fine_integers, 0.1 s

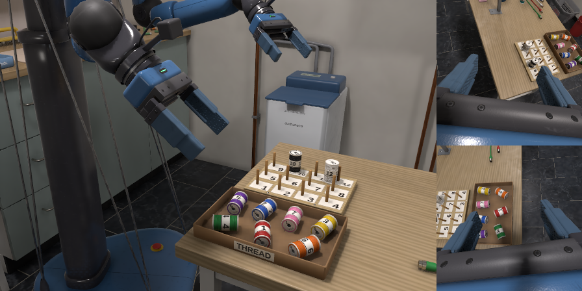R 358 -514 1003, 73 -20 -66, -25 -97 1, 94. L 512 -44 1036, 54 -64 -54, -75 -66 3, 94. Base. Camera 426 -1055 1226, -9 91 -40, 100 9 0
35790,-51373,100317,27374,-3368,12460,9400,51189,-4450,103637,22285,-9928,11974,9400,0,0,0

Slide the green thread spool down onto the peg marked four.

35651,-51364,100357,27362,-3369,12487,9400,51045,-4436,103691,22278,-9932,11997,9400,1872,-271,18
